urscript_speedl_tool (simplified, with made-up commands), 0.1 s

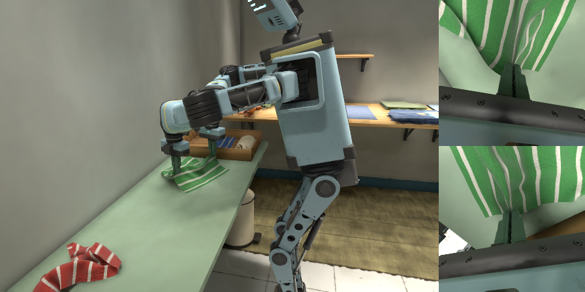R -44 476 1301, 0 100 -1, -80 0 60, 2. L -181 477 1128, 0 100 -1, 78 0 -62, 2. Base. Camera 548, -1 32 95, 100 3 0

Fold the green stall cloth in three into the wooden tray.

right: speedl(in_tool([-0.008, 0.027, -0.159, -0.06, 0.02, -0.10]), a=5)
right: rq_move(249)
left: speedl(in_tool([-0.003, 0.002, -0.157, 0.04, -0.06, -0.12]), a=5)
left: rq_move(248)
set_base([0.000, 0.000, 0.00])
